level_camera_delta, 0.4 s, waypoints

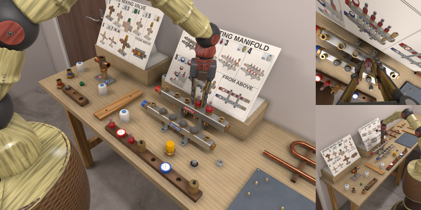R 164 611 748, 0 100 0, 99 0 -17, 25. Base. Camera 760, 0 65 76, 100 0 0

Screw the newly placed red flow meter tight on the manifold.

R501500499500501500515 B500500500
